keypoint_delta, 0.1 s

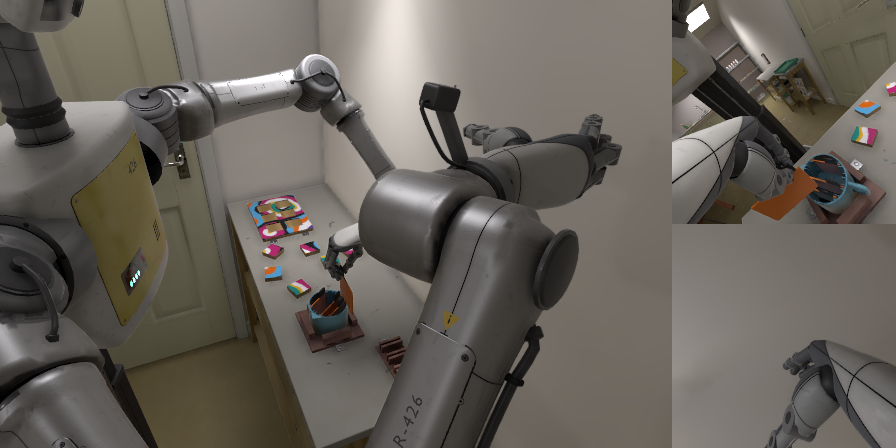R 209 183 452, 21 8 98, 98 -2 -21, 104, tips 9 -10 133, 25 112 135, 7 113 135, -11 113 131. L 4 702 841, -10 99 -4, 98 10 17, 0, tips 18 -47 131, 23 -61 133, 6 -59 132, -11 -67 131. Camera 917, -1 56 83, 100 2 0

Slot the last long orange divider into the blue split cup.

R500500500500500500500500500 L496501511502500502492499513t506473485i499514495m500512494
